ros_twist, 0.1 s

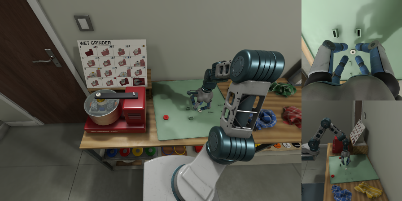R 513 -162 79, -1 0 -100, 74 -67 -1, 39, tips 0 -29 158, 28 0 158, 0 29 158, -29 0 158. Base. Camera 15 162 776, 62 0 -79, -1 -100 0

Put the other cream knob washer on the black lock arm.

twist: {linear: {x: 0.008, y: -0.084, z: -0.047}, angular: {x: -0.04, y: -0.01, z: -0.16}}
gripper: {position: 0.039}
thumb: {thumb_x: 0.000, thumb_y: 0.000, thumb_z: 0.000}
index: {index_x: 0.000, index_y: 0.000, index_z: 0.000}
middle: {middle_x: 0.000, middle_y: 0.000, middle_z: 0.000}
ring: {ring_x: 0.000, ring_y: 0.000, ring_z: 0.000}
cmd_vel: {linear: {x: 0.000, y: 0.000}, angular: {z: 0.00}}
